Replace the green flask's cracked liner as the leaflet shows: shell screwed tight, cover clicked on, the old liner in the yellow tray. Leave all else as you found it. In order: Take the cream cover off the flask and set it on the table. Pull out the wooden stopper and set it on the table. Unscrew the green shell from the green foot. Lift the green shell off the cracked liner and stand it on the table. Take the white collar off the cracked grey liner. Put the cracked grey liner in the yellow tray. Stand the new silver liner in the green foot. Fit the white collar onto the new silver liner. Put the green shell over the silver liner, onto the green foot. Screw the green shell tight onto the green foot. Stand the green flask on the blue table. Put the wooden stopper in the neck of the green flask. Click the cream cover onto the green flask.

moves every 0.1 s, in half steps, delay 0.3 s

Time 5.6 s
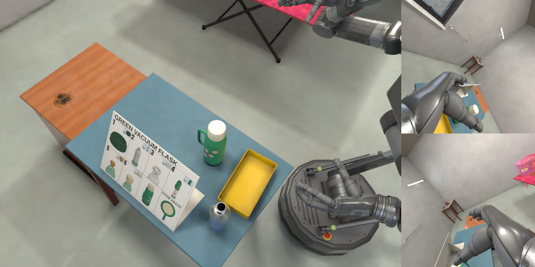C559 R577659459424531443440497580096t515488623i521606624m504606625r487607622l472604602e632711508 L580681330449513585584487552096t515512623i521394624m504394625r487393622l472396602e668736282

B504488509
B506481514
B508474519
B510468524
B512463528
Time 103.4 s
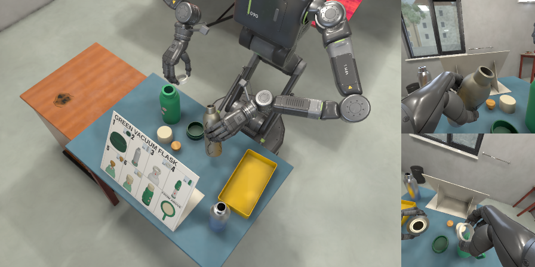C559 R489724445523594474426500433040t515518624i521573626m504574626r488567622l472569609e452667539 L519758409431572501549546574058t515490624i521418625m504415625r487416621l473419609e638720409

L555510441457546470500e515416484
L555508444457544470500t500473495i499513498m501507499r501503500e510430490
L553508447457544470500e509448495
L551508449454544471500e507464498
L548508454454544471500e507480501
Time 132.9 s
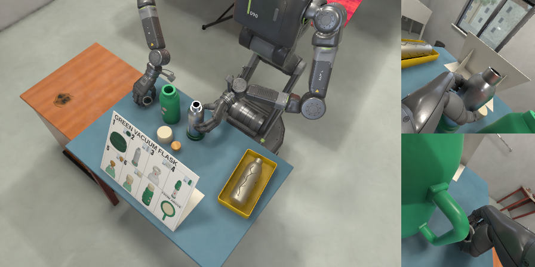C559 R447793468500600500425500433040t515517624i521571625m504572625r487567621l473569609e450696546 L502767428405528489488501599059t515490624i521417625m504416625r487416621l472419609e619754437

R503494500
R503488500
R503476500
R502466501
R502460501
R502458501
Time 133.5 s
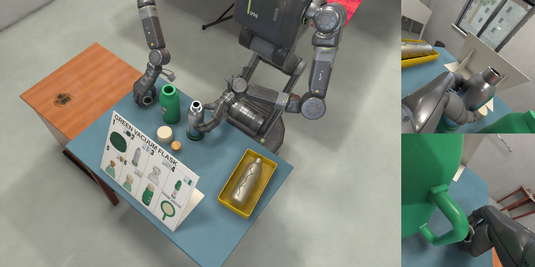C559 R447792468500600500425500433040t515516624i521571626m504571626r487563621l473565609e450696546 L502767428405528489488501599059t515490624i521417625m504416625r487416621l472419609e619754437

R503460500
R503468500
R503478500e499484502
R503486500 Lt500475496i499511499r501504500
R501490498
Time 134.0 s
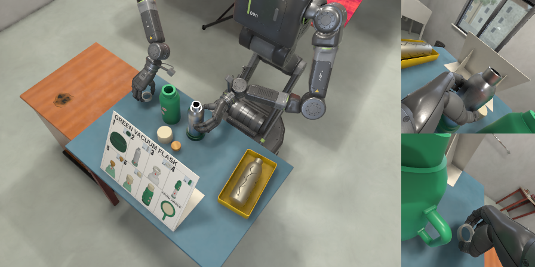C559 R447783469500600500425499433040t515516624i521571626m504571626r487563621l473565609e450692550 L502767428405528489488501599059t515490624i521417625m504416625r487416621l472419609e619754437

hold
hold
hold
R503486500
R504472501
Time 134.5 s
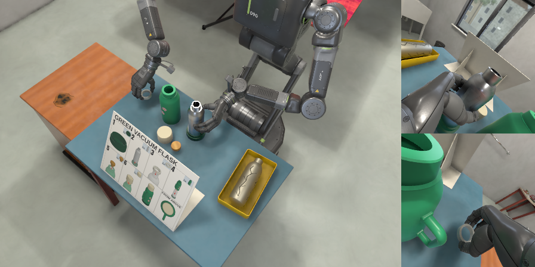C559 R447780469500600500425500433040t515516624i521571626m504571626r487563621l473565609e449689550 L502767428405528489488501599059t514490624i520417625m504416625r488416622l472419609e619754437

R506446499498502499500
R510428498498504499500
R518414494498512496500e500460513
R533410488497520495500
R546410481495526493500t502523496i500486497
R557412471493528492500t502526494i499484496m501490497 Lt502474496
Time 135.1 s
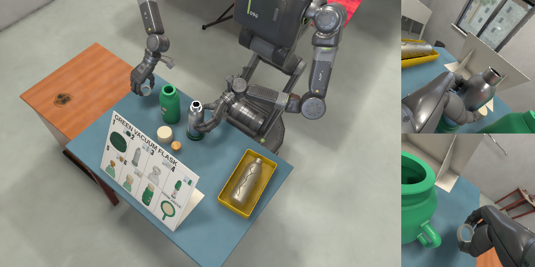C559 R447771468500600499424500435040t515516624i521571626m504571626r487563621l473565609e449686553 L502767428405528489488501599059t514490624i520417625m504416625r488416622l472419609e619754437

R562416465496526492500t502529493i499483496e502466450
R565418460495524493500t502530492i499482495m501489497e503462438
R566424456498518496500m500489497e508458432
R567430451500514497500e513460423
R571438444503510500500t503528493
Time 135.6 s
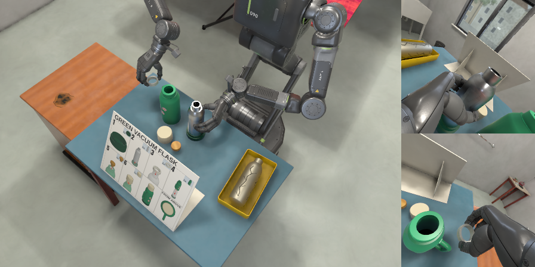C559 R459750463506600494412502452040t515517624i521571626m504571626r487563621l473565609e450677548 L502767428405528489488501599059t515490624i520417625m504416625r488416622l472419609e619754437

R572444440503508503500
R573460435505508504500t502525494i499483496m501490497
R575468432507508503500t502524495i499484496e545476390
R579480430509508505500t501520496i499486497m501491497e556480386
R578488432509510505500t501521496e566484389
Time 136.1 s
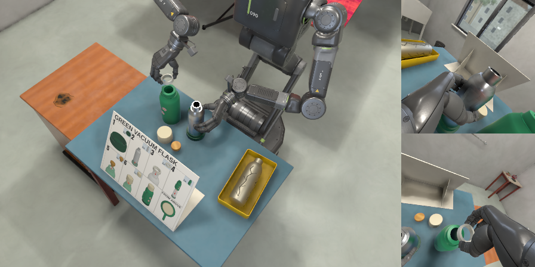C559 R476733450506600493407503463039t515517624i521571626m504572626r487563621l473565609e454668528 L502767428405528489488501599059t515490624i520417625m504416625r488416622l472419609e619754437

R574500437509512505500e570496397
R565508445507512503500
R548518459505510504500t502523495
R530524475503506503500i500486496
R513524490t502520496i500487497m500492498
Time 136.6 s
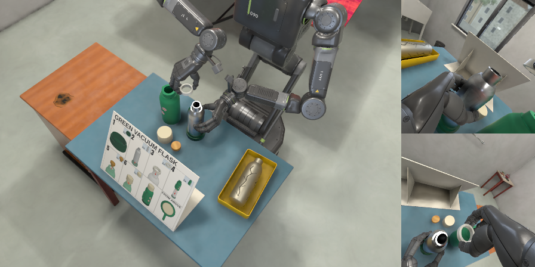C559 R495729433502600500404502471040t515516625i521571626m504571626r487563621l473565609e469664500 L502767428405528489488500599059t515490624i520417625m504416625r488416622l472419609e619754437

R504520498t501518497i500488497
R500514503t501519497
R500510503
Rt502520496
hold
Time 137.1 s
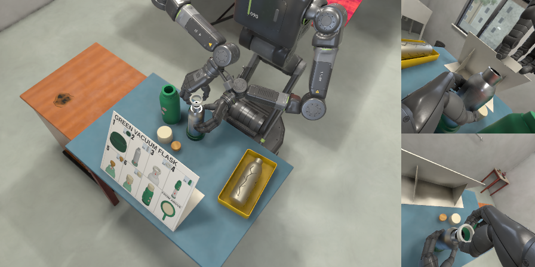C559 R502735427500600503403501476040t515516624i521570626m504571626r487563621l473565609e477668490 L503767428405528489488500599059t515490624i520417625m504416625r488416622l472419609e619754437

hold
hold
Rt502522496i499487497
R500498503
R499498504
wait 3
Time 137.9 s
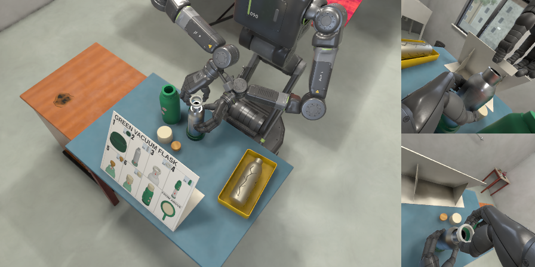C559 R502736427500600503403501476040t515516624i521570626m504571626r487563621l473565609e477668490 L503767428405528489488501599059t515490624i520417625m504416625r488416622l472419609e619754437

hold
R502500501502502501500
R503504503
R504508501500500503500
R504508501
R503506500
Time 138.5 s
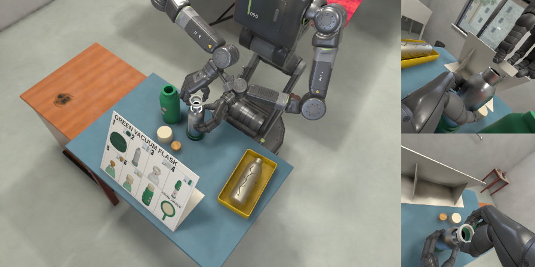C559 R502736427500600504403501477040t515516624i521570626m504571626r487563621l473565609e477669490 L503767428405528489488501599059t515490624i520417625m504416625r488416622l472419609e619754437

R502504501499500502500
hold
R502500504
hold
hold
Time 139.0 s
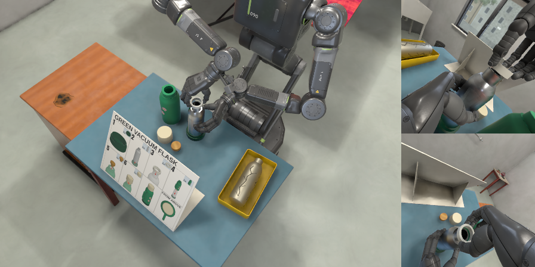C559 R502738427498600503403499476040t515516624i521570626m504571626r487563621l473565609e478670489 L503767428405528489488500599059t515490624i520417625m504416625r488416622l472419609e619754437

hold
R500500500
R500502500499500502500
hold
R500504503
R500504503
R500504503
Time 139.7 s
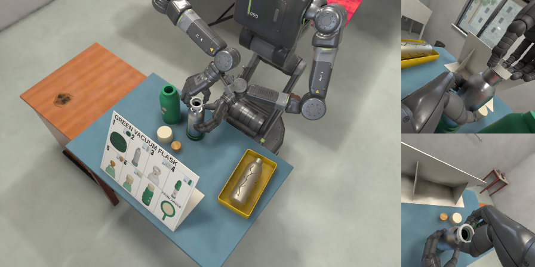C559 R502739427498600503403499476040t515516624i521570626m504571626r487563621l473565609e478670489 L503767428405528489488500599059t515490624i520417625m504416625r488416622l472419609e619754437

R502502501
hold
hold
hold
R500500503
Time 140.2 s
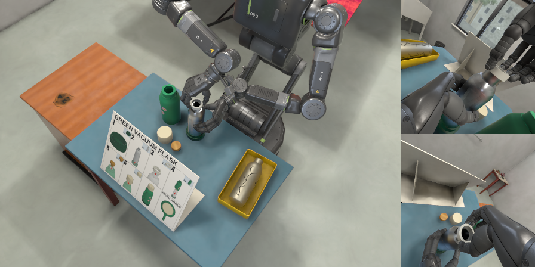C559 R502740427498600503403498476040t515516624i521570626m504571626r487563621l473565609e478671488 L503767428405528489488500599059t515490624i520417625m504416625r488416622l472419609e619754437

R500504503
R500508503
R499510502
R500512503
R500512503e501502498 Lt500474497i501511500r499504499
R501510506
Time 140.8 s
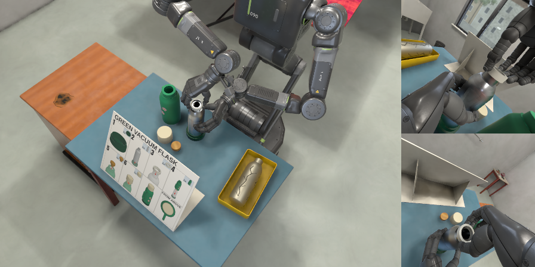C559 R502742427498600503403498476040t515516624i521570626m504571626r487563621l473565609e478672488 L503767428405528489488500599059t515490624i520417625m504416625r488416622l472419609e619754437

R499508504t502521496m501491497
R500506503
R500504503
hold
hold
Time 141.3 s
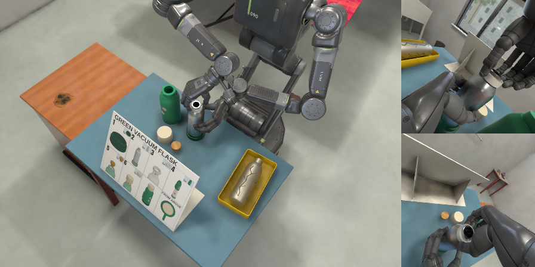C559 R502745427498600503403498476040t515516624i521570626m504571626r487563621l473565609e478673488 L503767428405528489488500599059t514490625i521417626m504416625r487416621l472419609e619754437

hold
R500500503t501511499i499493499m500496499 Lt500487499i500505500m500505500r500502500
Rt499500500i500499500m500499500 Lt501500500i499500500m500501500r500501500
Rt500499500i500501500m500501500r500501500l500501500 Lt500501500i500499500m500499500r500499500l500499500
Rt500499500i500502500m500502500r500502500l500502500 Lt500501500i500498500m500498500r500498500l500498500
R500498503t500499500i500503500m500503500r500503500l500503500 Lt500501500i501498500m500498500r500497500l500497500
Rt500498500i500503500m500503500r500504500l500504500 Lt500502500i500497500m500497500r500497500l500496500
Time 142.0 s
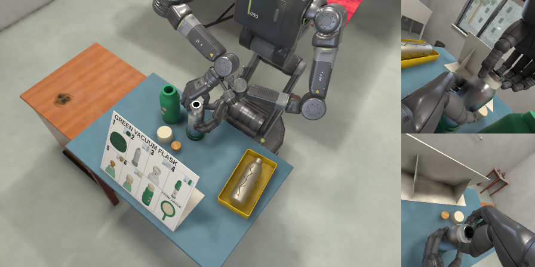C559 R502746427498600503403498476042t515514625i521571626m505571626r487563621l473565609e478673488 L503767428405528489488500599061t514492624i521417626m504415625r487416621l472419609e619754437

Rt500494500i500510500m500509500r500512500l500513500 Lt501508500i500492500m500492500r500492500l500490499
R502496501t500490499i500514499m500513499r500516501l499521500 L502500501t501512500i500487500m500487500r501488500l500485496
R502488501t500487499i500517499m500516499r500522500l500519499 L509500502t501515499i500487500m500484500r501485500l500485495
R499478502t500485500i500517500m500517500r500520501l501515496 L517500504t500512498i500490499m501488500r501487500l500489495
R495468506500494497500t500484499i500517499m500517500r500518499l500514494 L532498505i500493498l500494497
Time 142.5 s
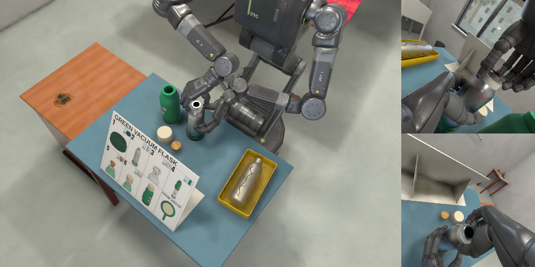C559 R502746428498600503403498476055t515509625i521579626m504579626r487573622l473576610e478673488 L503767428405528489488500599074t514498625i521410626m503408625r487409621l472410608e619754437

R490464510499488494500i500512499m500514500r500515499l500510495 L543498507m500498500
R479470516502478488500 L552500509l500499499
R468486523505466484500r500506500l499505497 L555502508
R463500527507456482500l499503499e445498569 L555508505500502497500
R463506527509450482500l500501500e448502571 L554516503499504494500
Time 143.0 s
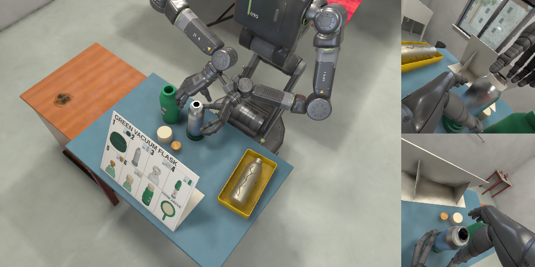C559 R501740428500600503404501471096t515488623i521605624m504605626r487603622l473600604e475670491 L510768429405528489488500599096t515512623i521398625m504394625r488393621l472396602e625754437

R470506522511448486500l500501500e458504561 L554526500501508493500
R475506518512446489500e470508547 L552532499501508493500
R483500512513444493500e480504535 L547530496502508494500
R487496510515444497500e487500526 L540528499502508494500
R494494508514442501500e492498517 L528520500501506496500
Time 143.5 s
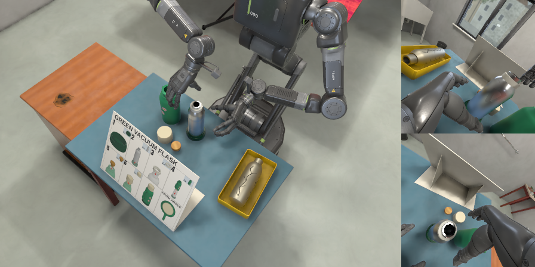C559 R493740434511598514425517437096t515487623i521604625m504606625r487607622l472604603e463670506 L523772430406532492492501600096t515513623i521398625m504394625r488393621l473399604e638751436

R495492506512442502500e494496513 L518512499500504497500
R497490507509442502500 L508502499
R494494511504444501500
R492494514501442498500
R488496518499442494500
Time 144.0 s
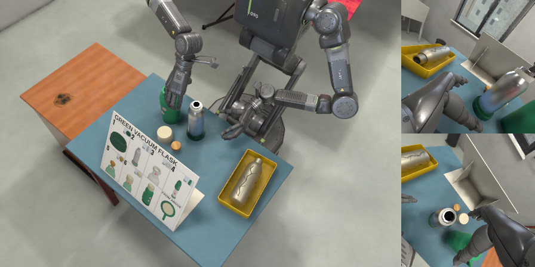C559 R490739437502596529464527411096t515487623i521604625m504606625r487607622l472603603e459670512 L531778429407535497497500600096t515513623i521398625m504394625r488393621l473399604e647746434

R485496522496442492500
R483498525492444491500
R480500525489444488500e480524553
R477502528488444486500e483524553
R477502528488444486500e485530550
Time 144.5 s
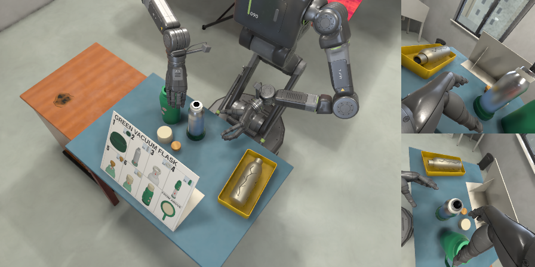C559 R487739440491596526512527405096t515487623i521604625m504606625r487607622l472603603e455673520 L531778429407536497497500600096t515513623i521398625m504394625r488393621l473399604e647746434

R477502528488444486500
R476502527488444483500
R476500527488444483500
R479502526488448486500
R482502522490456490500
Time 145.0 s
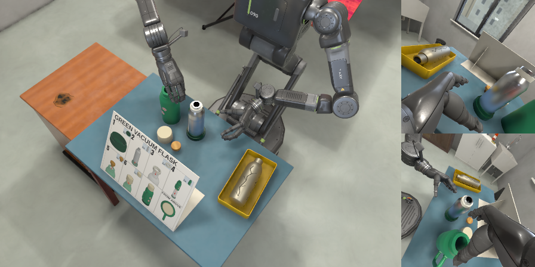C559 R481739446494599512559514420096t515487623i521604625m504606625r487607622l472603603e451681532 L531778430407536497497500600096t515513623i521398625m504394625r488393621l473399604e647746434

R487500516493468492500
R494500508497478495500
R497500503
hold
R502498501
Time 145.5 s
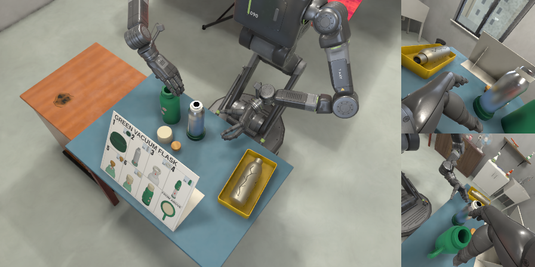C559 R476740451502600503585500447096t515487623i521604625m504606625r487607622l472603603e450688536 L531778429407536497497500600096t515513623i521397625m504394625r488393621l473398604e647746434

hold
hold
hold
hold
R501498498
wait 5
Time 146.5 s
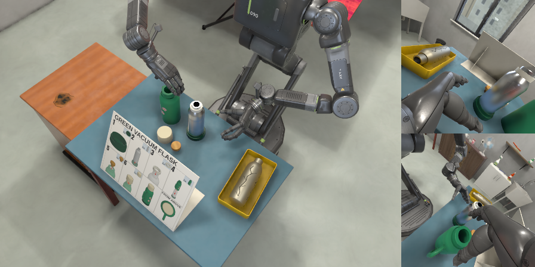C559 R476740451502600503586499449096t515487623i521604625m504606625r487607622l472603603e451689536 L531778429407536497497500600096t515513623i521397625m504394625r488393621l472398603e647746434

Li501497499m501500500r500508501l500499500
Li502497499r500533497l501519506
Lm502500500r501560474l505550497
Li502498499r502554449l507561470
Lr501529454l504539452
Ll501511464
Ll500499484
Lr500500498
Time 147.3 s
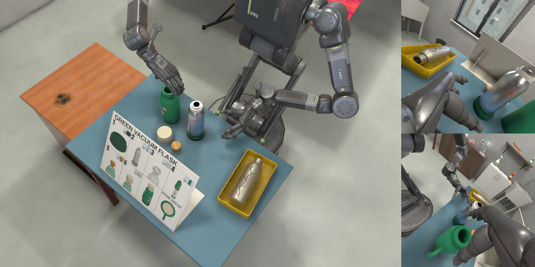C559 R476740451502600503586500449096t515487623i521604625m504606625r487607622l472603603e451689536 L531778429407536497497500600096t515513623i523396625m506394625r489455595l477449598e647746434

Lr500499496l501500497
Lr500500498
Lr500500498
Lr500500499
hold
